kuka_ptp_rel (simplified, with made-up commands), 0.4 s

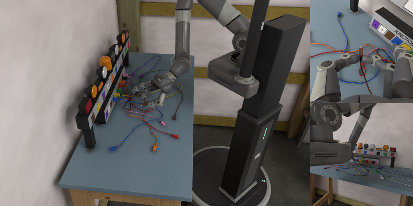R joints -16 50 32 140 -5 -50 61, 300 446 930, 14 76 -64, 99 -6 14, 6, tips 0 -17 158, 30 94 177, 0 12 160, -30 95 177. Torso joints 859. Base. Camera -620 1118 1778, 63 -50 -60, -62 -78 0

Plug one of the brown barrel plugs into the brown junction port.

PTP_REL {A1 -14.34, A2 -4.90, A3 3.50, A4 -5.00, A5 27.58, A6 -1.13, A7 0.49}
GRIP(0.0)
